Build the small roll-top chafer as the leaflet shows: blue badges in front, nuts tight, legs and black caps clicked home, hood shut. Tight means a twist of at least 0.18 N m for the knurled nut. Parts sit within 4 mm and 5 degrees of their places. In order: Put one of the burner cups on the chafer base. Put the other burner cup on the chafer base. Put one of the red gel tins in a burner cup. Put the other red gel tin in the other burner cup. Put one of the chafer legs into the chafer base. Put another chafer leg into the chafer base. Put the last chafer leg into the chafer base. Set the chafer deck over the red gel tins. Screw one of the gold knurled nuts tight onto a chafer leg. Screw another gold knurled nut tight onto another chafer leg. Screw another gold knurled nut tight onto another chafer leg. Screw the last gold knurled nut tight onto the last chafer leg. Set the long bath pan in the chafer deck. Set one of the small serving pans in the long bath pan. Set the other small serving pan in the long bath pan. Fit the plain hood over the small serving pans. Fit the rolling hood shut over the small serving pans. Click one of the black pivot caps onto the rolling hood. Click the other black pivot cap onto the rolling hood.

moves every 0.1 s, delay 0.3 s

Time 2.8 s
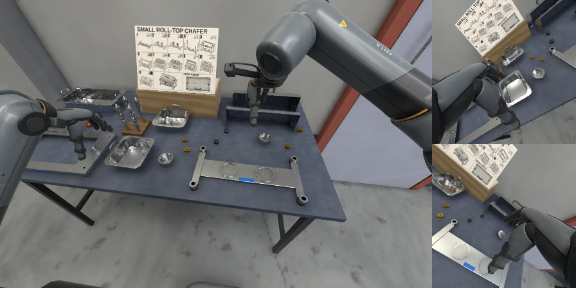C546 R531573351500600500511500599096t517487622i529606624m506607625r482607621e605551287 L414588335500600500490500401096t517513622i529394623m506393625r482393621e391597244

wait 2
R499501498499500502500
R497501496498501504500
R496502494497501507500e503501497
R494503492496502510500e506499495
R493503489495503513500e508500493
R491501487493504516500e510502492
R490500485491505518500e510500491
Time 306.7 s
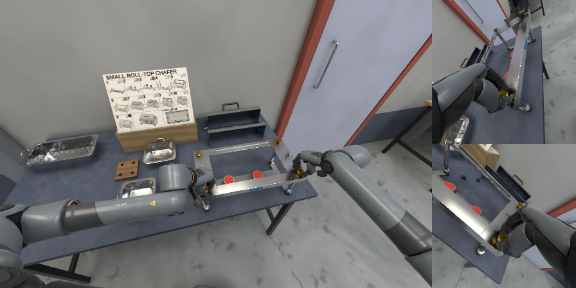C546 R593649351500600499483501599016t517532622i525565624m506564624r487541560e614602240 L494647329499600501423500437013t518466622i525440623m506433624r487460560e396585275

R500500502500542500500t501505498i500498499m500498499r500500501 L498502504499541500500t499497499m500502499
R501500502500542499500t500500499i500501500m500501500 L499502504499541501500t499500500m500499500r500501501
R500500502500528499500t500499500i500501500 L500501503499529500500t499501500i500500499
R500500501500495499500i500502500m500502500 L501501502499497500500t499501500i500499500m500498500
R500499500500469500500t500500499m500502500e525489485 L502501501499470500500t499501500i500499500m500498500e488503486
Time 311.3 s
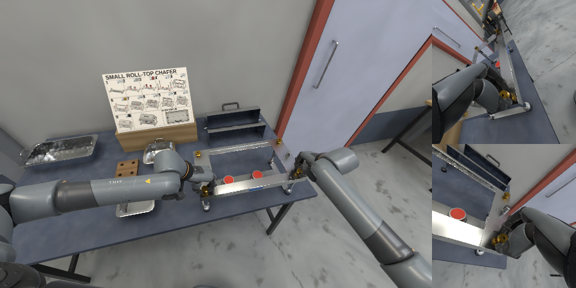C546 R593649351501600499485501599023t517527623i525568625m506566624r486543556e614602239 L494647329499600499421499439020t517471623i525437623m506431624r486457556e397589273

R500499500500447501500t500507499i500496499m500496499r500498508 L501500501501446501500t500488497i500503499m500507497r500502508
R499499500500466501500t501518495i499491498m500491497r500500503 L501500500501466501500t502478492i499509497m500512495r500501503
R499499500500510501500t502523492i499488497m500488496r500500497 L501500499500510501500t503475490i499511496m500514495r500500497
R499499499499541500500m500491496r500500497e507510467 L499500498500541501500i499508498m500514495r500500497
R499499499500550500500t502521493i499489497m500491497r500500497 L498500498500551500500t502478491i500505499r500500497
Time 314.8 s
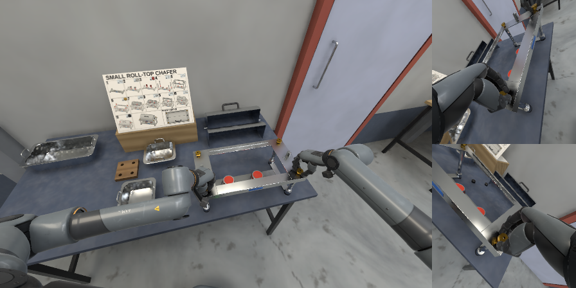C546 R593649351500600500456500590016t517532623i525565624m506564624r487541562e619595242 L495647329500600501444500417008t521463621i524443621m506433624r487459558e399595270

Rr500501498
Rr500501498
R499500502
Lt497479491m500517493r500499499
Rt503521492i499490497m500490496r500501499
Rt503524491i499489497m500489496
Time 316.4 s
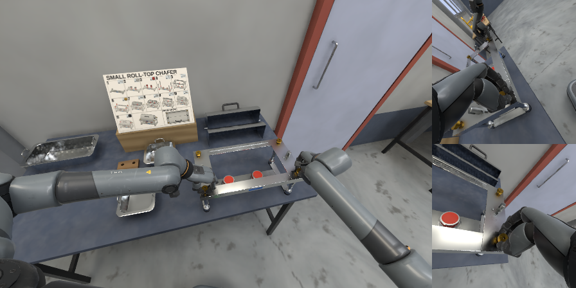C545 R593649351500600500528500596016t516532623i525564624m506564624r486543556e609607240 L494647329500600500403500477008t519464622i524445622m506434624r486457556e396576282

hold
L500501507500500500500
hold
R501502503 Lt495479491i500501500
hold
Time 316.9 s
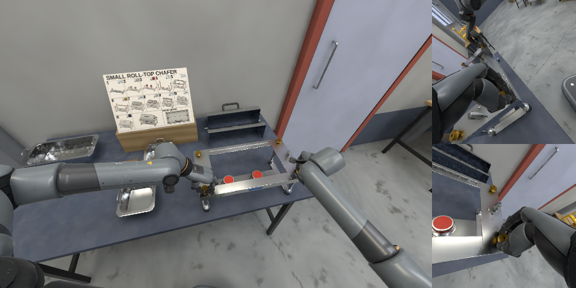C545 R593649351500600501537499593016t516532623i525564624m506564624r486543556e606609241 L494647329500600500401500485008t519463622i524444621m506434624r486457556e396573285

L500501507
hold
hold
R501502503499513500500 L499501508500512501500
R502502503499525500500 L499502508500525501500
R502503503499529500500t504524491i499488497m500488495 L500502509500529500500
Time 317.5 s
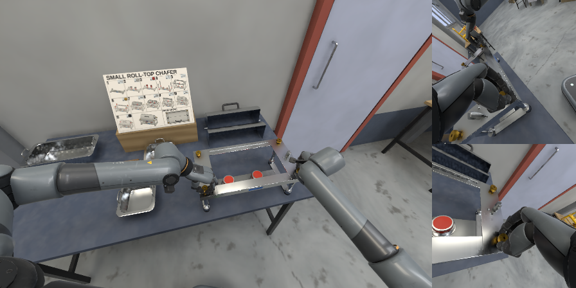C545 R593649352500600501537499593016t516531623i525564624m506564624r486543556e606609242 L494647329500600500401500485008t519464622i524444622m506434624r486457556e396573285

R502503503500528500500t503521493i499491497m500490496 L500501509500527500500t501478491i500504499m500515495
R502503503500517500500t504524491i499489496m500489495 L502501508500517500500
Rt505527489i499488496m500487494
R502502502499501500500t506529488
L503501506501500500500
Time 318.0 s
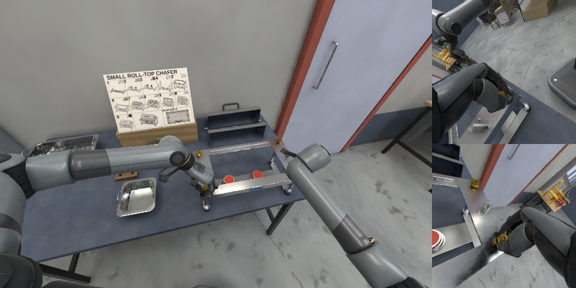C545 R593649352500600501572499569016t515531623i525564624m506564624r486543556e597614248 L493647329500600500404500527008t520463622i524444622m506433625r486457556e403572291

Rt507528489
R501502502
hold
Lt497480492i500505498m500516494
hold
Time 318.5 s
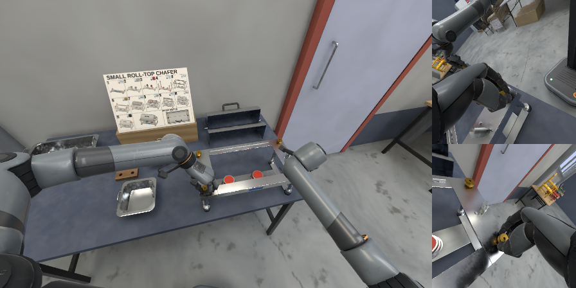C545 R593649352500600500574500568016t514531623i525563624m506564624r486543556e597614248 L493647329500600500405501530007t521462621i524444622m506433625r486457556e403572291

Rt506524491i499490497m500489495 Lt498483493m500513495
Rt502510497i500496499m500495498 Lt499492497i500502499m500506498
R502502502500499500500t500499500i500501500m500501500 L504501506500498500500t500500499i500499500m500499500
R502502502500485500500t500499500i500501500 L504501506501484500500t500501500i500499500
R502501501499467500500t500499500i500502500m500502500 L503501505501466501500t499501500i500498500m500498500
R502501500500457500500t500499500i500503500m500502500 L503500504501457500500t498501500i500497500m500497500e482511475
R501501501501455500500t500498500i500503500m500503500 L503500503501456499500t498503500i500497501m500496500e485525470
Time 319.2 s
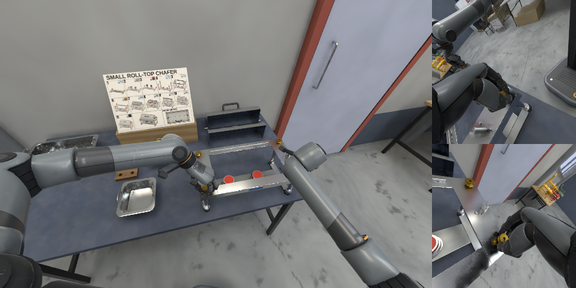C545 R593649352500600501571499571019t515529623i525564624m506565624r486543556e599613246 L494647329500600499403500526010t523465622i524443622m506433625r486457556e401572290

R500501501500455500500m500501500 L503500503501456499500i500497501m500498500
R499501501500454500500i500499500 L503500502501454499500m500501500
R500500501500452501500t499499500 L503500501501452499500i500499500m500503500
R502500500500452501500t498499499 L503499501502452500500
R503500500501464501500t501500500i500497500m500496500r500498511 L502499501502463500500t496505501i500495501m500505500r500503511
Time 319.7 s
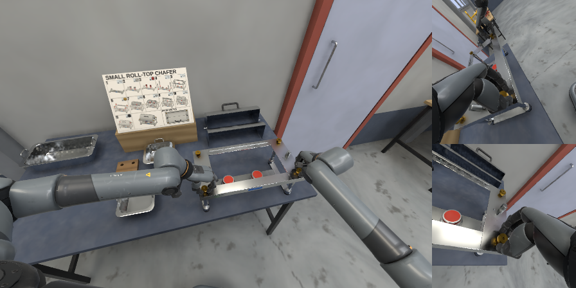C545 R593649352501600500507500600024t515527623i525568624m506568624r486543556e611605240 L494647329499600499410499457018t521468622i525439623m506429625r486457556e395580279

R501500501501483501500i500496500 L501500501501483500500t496501501i500498501m500502499
R499500500500497501500t502499500i500501500m500495500r500499508 Lt498489497i500504499m500507497r500501506
Rm500495500 L499501500500501500500t502476492i499511497m500511495r500499498
R499501499500502500500t501503500i500498500m500499500 L500500500501502500500t502479493m500511496r500500497
R500501500500503500500t501512498i499493499m500497498r500500498 L500500500501503500500t501480492m500512495r500500497
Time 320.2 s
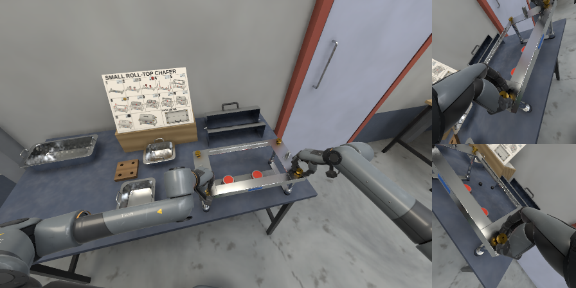C546 R593649351500600500441500581023t516526623i525565625m506564624r487540565e619592245 L494647329500600500459500409021t518471623i525435624m506432625r487460565e401599268

R500501500500514500500t502522494i499488497m500492496r500500497 L499500500500514500500t501478491i499508497m500514494r500500497
R500501500500532500500t503528490i499486495m500487494 L499500501499532501500t501481493i500506498m500512495
R500500500500533500500r500500497 L498500502500532500500t500486495i500503499m500511496r500500497
R501500501501517500500t506527490i499485495m500485493r500500497 L498499503500516499500t500484494m500512496
Rt508526490r500500497 Lt499481492i500503499m500513495r500499497
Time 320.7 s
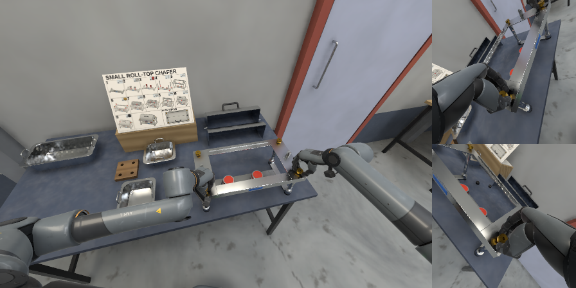C546 R593649351500600500450500587017t516529623i525563624m506562624r487540565e619593244 L494647329500600500450500414012t518466622i525441622m506433624r487460562e400597269

R501500501500501500500t509527490i499487495r500500497 Lt499479492i500505499
R501500501500501500500 Lt499477491i499507498m500515494
Rt509527490i499486495r500501497 Lr500499499
Lm500516494
R501501501500507500500 L499500503500511500500
